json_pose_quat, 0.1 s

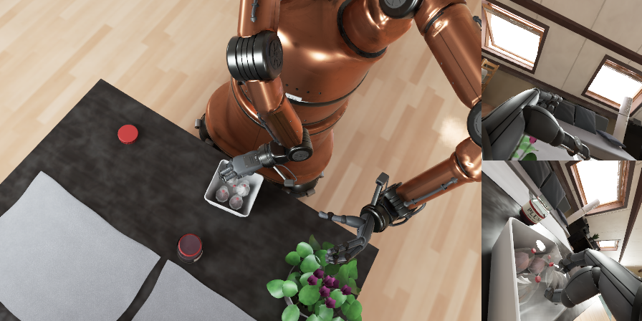R 413 18 514, 20 -29 -94, 71 -61 34, 32, tips 13 15 104, 20 60 105, 5 60 105, -8 36 47. L 500 281 764, 52 -85 -4, -79 -46 -40, 81, tips 13 10 103, 18 -89 104, 3 -89 105, -11 -90 102. Camera 822 146 1597, -39 -11 -91, -52 85 12
{"right": {"position": [0.413, 0.018, 0.514], "rotation": [0.177, 0.898, 0.402, 0.029], "gripper": 0.032, "thumb": [0.013, 0.015, 0.104], "index": [0.020, 0.060, 0.105], "middle": [0.005, 0.060, 0.105], "ring": [-0.008, 0.036, 0.047]}, "left": {"position": [0.500, 0.281, 0.764], "rotation": [0.209, 0.544, -0.476, 0.659], "gripper": 0.081, "thumb": [0.013, 0.010, 0.103], "index": [0.018, -0.089, 0.104], "middle": [0.003, -0.089, 0.105], "ring": [-0.011, -0.090, 0.102]}}

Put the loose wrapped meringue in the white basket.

{"right": {"position": [0.413, 0.018, 0.497], "rotation": [0.177, 0.897, 0.403, 0.030], "gripper": 0.017, "thumb": [0.013, 0.024, 0.103], "index": [0.020, 0.056, 0.104], "middle": [0.005, 0.055, 0.104]}, "left": {"position": [0.500, 0.280, 0.764]}}
